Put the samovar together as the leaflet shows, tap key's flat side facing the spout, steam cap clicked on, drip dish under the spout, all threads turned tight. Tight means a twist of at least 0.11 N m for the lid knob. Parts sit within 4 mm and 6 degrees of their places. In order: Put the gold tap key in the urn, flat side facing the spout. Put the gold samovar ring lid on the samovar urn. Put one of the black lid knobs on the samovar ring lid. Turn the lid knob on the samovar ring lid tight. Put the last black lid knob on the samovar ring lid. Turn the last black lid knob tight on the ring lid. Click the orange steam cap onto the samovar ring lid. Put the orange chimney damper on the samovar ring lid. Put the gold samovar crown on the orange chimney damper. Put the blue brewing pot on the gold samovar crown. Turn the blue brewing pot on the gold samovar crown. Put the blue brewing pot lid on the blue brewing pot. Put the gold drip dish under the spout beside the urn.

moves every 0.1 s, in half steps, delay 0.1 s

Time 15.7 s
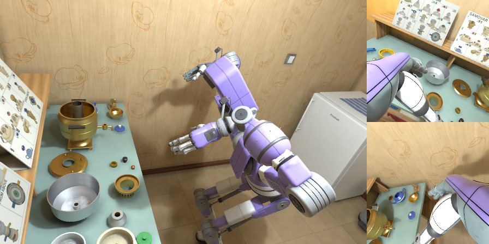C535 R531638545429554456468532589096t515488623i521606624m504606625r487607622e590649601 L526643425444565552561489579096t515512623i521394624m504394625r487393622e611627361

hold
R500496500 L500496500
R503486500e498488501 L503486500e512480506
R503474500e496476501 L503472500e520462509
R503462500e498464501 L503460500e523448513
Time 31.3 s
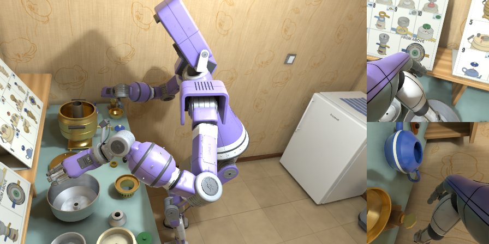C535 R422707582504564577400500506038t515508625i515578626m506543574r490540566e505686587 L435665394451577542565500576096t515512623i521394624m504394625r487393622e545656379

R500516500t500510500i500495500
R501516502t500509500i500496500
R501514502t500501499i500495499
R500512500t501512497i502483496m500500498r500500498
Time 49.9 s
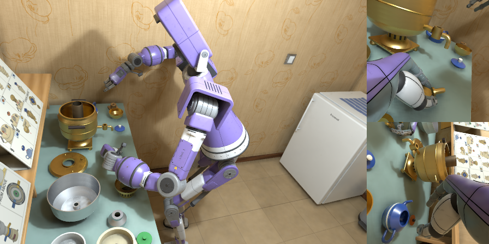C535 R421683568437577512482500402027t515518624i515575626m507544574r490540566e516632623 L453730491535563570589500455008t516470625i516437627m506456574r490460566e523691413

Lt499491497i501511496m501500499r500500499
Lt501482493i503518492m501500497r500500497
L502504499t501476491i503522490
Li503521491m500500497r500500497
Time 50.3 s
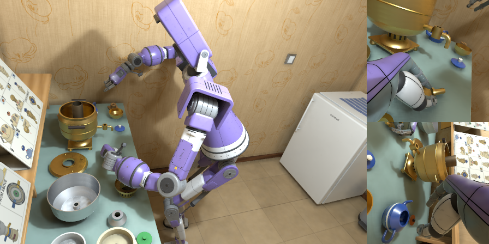C535 R421683568437577512482500402027t515518624i515575626m507544574r490540566e516632623 L453730491535563570589500455005t516468624i516441625m507456572r490460564e523691413

Li504520492m500500497r500500497
Lt501478492m500500497
Lm500500497r500500497
hold
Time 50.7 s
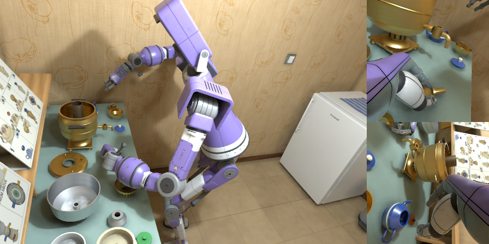C535 R421683568437577512482500402027t515518624i515575626m507544574r490540566e516632623 L453730491535563570589500455004t517468624i518441625m507456568r490460561e523691413

L500492500m500500497r500499497
L500472500
L498454501t502482494i501518493m500500497r500499498
L497446500t503488497i499511496m500500497r500499498
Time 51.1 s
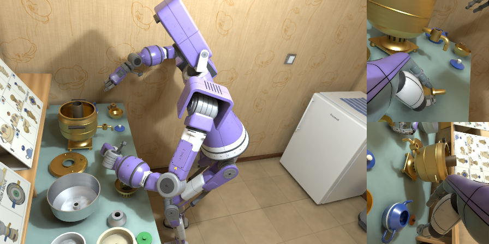C535 R421683568437577512482500402027t515518624i515575626m507544574r490540566e516632623 L453725491535563569589500455004t514468624i518441625m507456565r490459558e523690411

L500446500t503489497i499510497
L499446498500498500500t504487496i501512496m500499498r500499499
L500452500494498502500t503483495i502514495r500499499
L500462503487500506500t503482494i503517494
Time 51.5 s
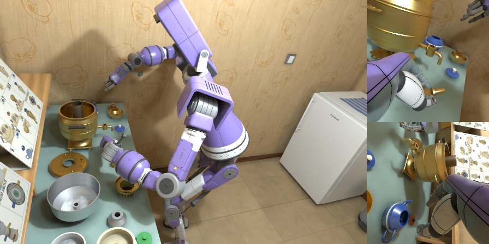C535 R421683568437577512482500402027t515518624i515575626m507544574r490540566e516632623 L453715491534564569590500456006t517468624i516440625m507455562r490457556e521687408

L501476504477502510500t502480493i503519492
L502488506471502515500t502478492i504522491
L504492505465500517500
L504494505464500519500
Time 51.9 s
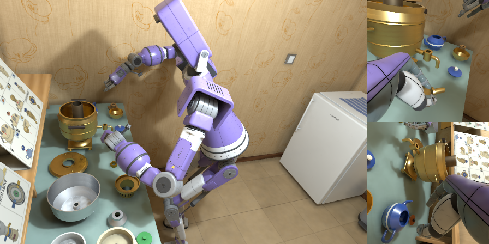C535 R421683568437577512482500402027t515518624i515575626m507544574r490540566e516632623 L453712492528579554590500455005t516468624i516440625m507455562r490457556e518685406

L502494506464500519500
L502496506465500517500
L503496508465500517500
L503496508465500517500
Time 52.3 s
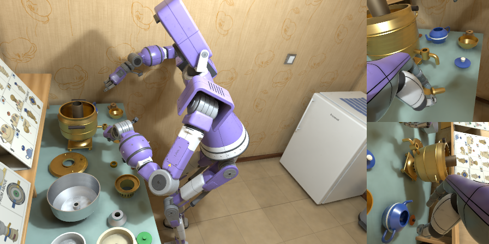C535 R421683568437577512482500402027t515518624i515575626m507544574r490540566e516632623 L453711492516593532590500456005t516468624i516440625m507455562r490457556e514685409

L502496506465500517500
L502498506464502516500
L503498508462502517500
L503498508462500517500
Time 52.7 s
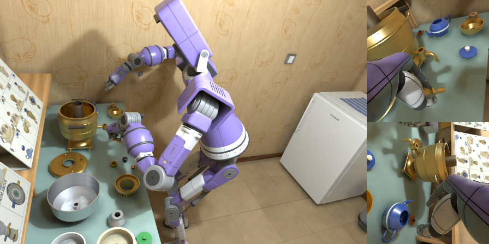C535 R421683568437577512482500402027t515518624i515575626m507544574r490540566e516632623 L454711492504600507589500455005t516468624i516440625m507455562r490457556e508686415

L503500508464500519500
L505500509465500517500
L503500508465500517500
L503502508464500516500
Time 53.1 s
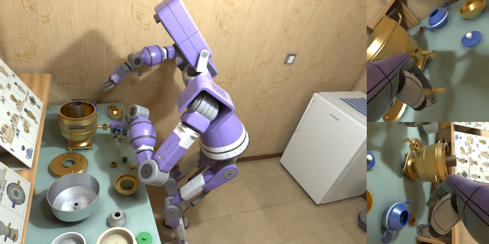C535 R421683568437577512482500402027t515518624i515575626m507544574r490540566e516632623 L454711493491598482590500456005t516467624i516440625m507455562r490457556e503687423

L503502508462500517500
L503502508462502517500
L502502506465502517500
L505504506465500517500
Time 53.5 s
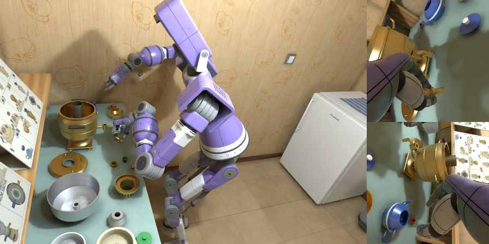C535 R421683568437577512482500402027t515518624i515575626m507544574r490540566e516632623 L454711493479588458589500455005t516467624i516440625m507455562r490457556e498688431

L503504508465500517500e476494540
L503504508462500517500
L501504504467500516500
L502504503470500514500
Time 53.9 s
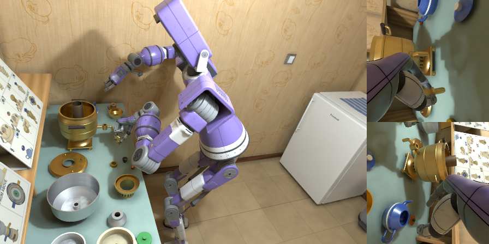C535 R421683568437577512482500402027t515518624i515575626m507544574r490540566e516632623 L454712493469572438590500456005t516467624i516440625m507455562r490457556e494687438

L502502503479500509500
L502502503491500505500
hold
hold
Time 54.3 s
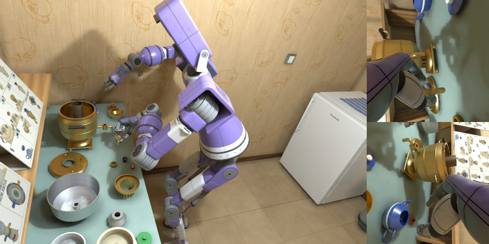C535 R421683568437577512482500402027t515518624i515575626m507544574r490540566e516632623 L454712494466564431590500456005t516467624i516440625m507455562r490457556e493687441

hold
L491476505500510500500
L480454511500520500500
L473440514500530500500
L470438517500536500500
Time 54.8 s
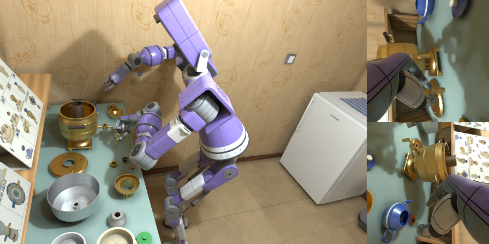C535 R421683568437577512482500402027t515518624i515575626m507544574r490540566e516632623 L452706495460564435585500448005t516467624i516440625m507455562r490457556e490683439

L468444518500538500500
L471454518500538500500
L472462520500538500500
L474466518500538500500
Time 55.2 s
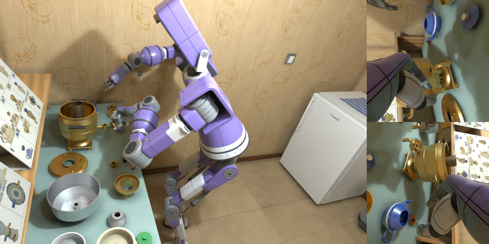C535 R421683568437577512482500402027t515518624i515575626m507544574r490540566e516632623 L445696499446564446570500429005t516467624i516440625m507455562r490457556e486678434

L475472520500538500500
L473478521502538499500e486464463
L470486524502538499500
L470496524500536500500
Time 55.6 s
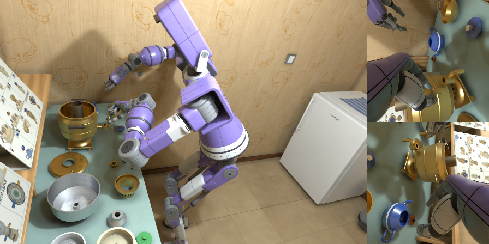C535 R421683568437576512482500402027t515518624i515575626m507544574r490540566e516632623 L439690504432564465546499411005t516467624i516440625m507455562r490457556e482670426

R500500500 L475512520500526500500
L484524512500516500500
L493522508502508499500
hold
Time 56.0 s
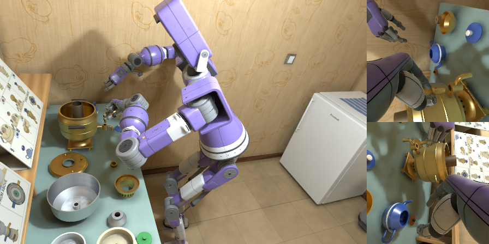C535 R421683568437577512482500402027t515518624i515575626m507544574r490540566e516632623 L434693509427564476530499405005t516467624i516440625m507455562r490457556e482669423

hold
hold
L500504497501500504500
L500508497500500510500
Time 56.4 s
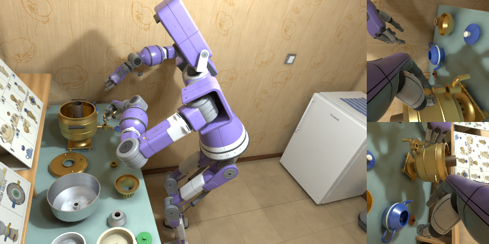C535 R421683568437577512482500402027t515518624i515575626m507544574r490540566e516632623 L434693509426564477530500405005t516467624i516440625m507455562r490457556e483669423

L500512497500502513500
L500512500
L500512500
L500510500
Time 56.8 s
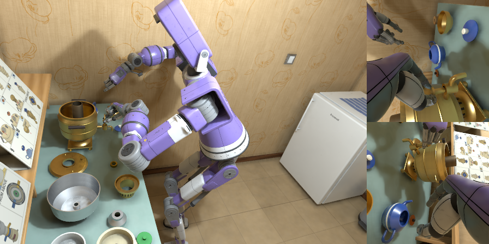C535 R421683568437577512482500402027t515518624i515575626m507544574r490540566e516632623 L434695508423560478529502404005t516467624i516440625m507455562r490457556e485671422

L500512500
L500512500
L500512500
L500512500
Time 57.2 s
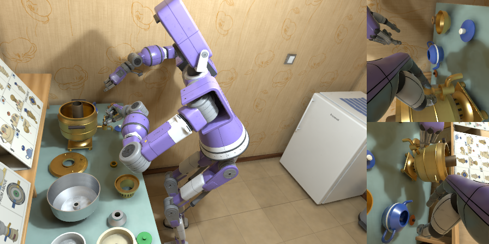C535 R421683568437577512482500402027t515518624i515575626m507544574r490540566e516632623 L434698508423560478529502404005t516467624i516440625m507455562r490457556e486672422

L500512500
L500512500
L500512500
L500510500
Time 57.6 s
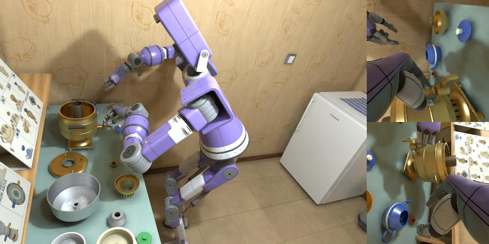C535 R421683568437577512482500402027t515518624i515575626m507544574r490540566e516632623 L434700509423560478529502404005t516467624i516440625m507455562r490457556e486673422

L500508500
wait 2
Lt501489497i502511497
Lt501500500i501500500
Lt500501500i500499500
Lt500501500i500499500
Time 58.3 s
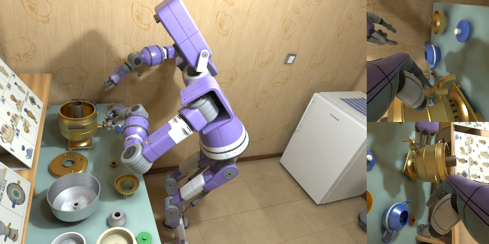C535 R421683568437577512482500402027t515518624i515575626m507544574r490540566e516632623 L434701509423560478529502404008t516469624i516438626m507455562r490457556e487674422

Lt500502500i499499500
Lt500502500i499498500
Lt500509500i500491499m500501504r500501504
Li500489499r500501505
Lt499506500i500492500m500501508r500501506
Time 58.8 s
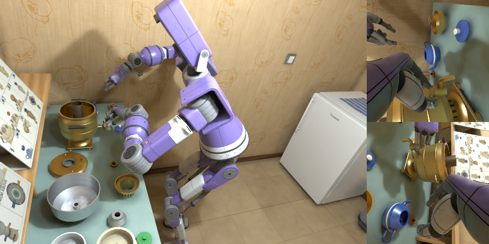C535 R421683568437577512482500402027t515518624i515575626m507544574r490540566e516632623 L434702509423560478529502404015t516475624i515433625m507456564r490458557e487674422

L500500500r500501505
Lm499500506r500501505
Li500501500m499500504r500501504
hold
